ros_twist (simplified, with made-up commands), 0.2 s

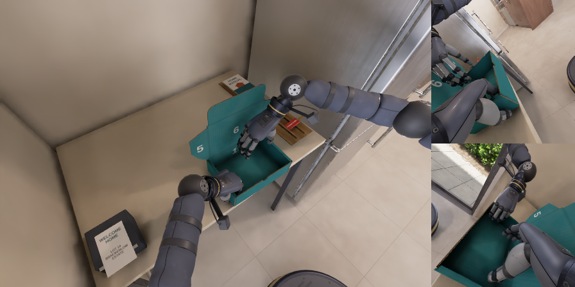R 617 -84 904, 2 -3 -100, 6 100 -2, 86, tips 15 -4 125, 21 98 126, 4 97 125, -13 97 122, -27 97 106. L 565 74 824, 6 -8 -100, 3 100 -7, 12, tips 16 -32 126, 21 -57 125, 4 -61 121, -16 -60 117, -28 -57 109. Base. Camera 359 271 1474, 50 -35 -79, -59 -81 -2

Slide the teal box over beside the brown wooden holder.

right_twist: {linear: {x: 0.000, y: 0.000, z: 0.000}, angular: {x: 0.00, y: 0.00, z: 0.00}}
right_gripper: {position: 0.086}
right_thumb: {thumb_x: 0.000, thumb_y: 0.000, thumb_z: 0.000}
right_index: {index_x: 0.000, index_y: 0.000, index_z: 0.000}
right_middle: {middle_x: 0.000, middle_y: 0.000, middle_z: 0.000}
right_ring: {ring_x: 0.000, ring_y: 0.000, ring_z: 0.000}
right_little: {little_x: 0.000, little_y: 0.000, little_z: 0.000}
left_twist: {linear: {x: 0.000, y: 0.000, z: 0.000}, angular: {x: 0.00, y: 0.00, z: 0.00}}
left_gripper: {position: 0.010}
left_thumb: {thumb_x: 0.000, thumb_y: 0.000, thumb_z: 0.000}
left_index: {index_x: 0.000, index_y: 0.000, index_z: 0.000}
left_middle: {middle_x: 0.000, middle_y: 0.000, middle_z: 0.000}
left_ring: {ring_x: 0.000, ring_y: 0.000, ring_z: 0.000}
left_little: {little_x: 0.000, little_y: 0.000, little_z: 0.000}
cmd_vel: {linear: {x: 0.085, y: 0.000}, angular: {z: 0.00}}
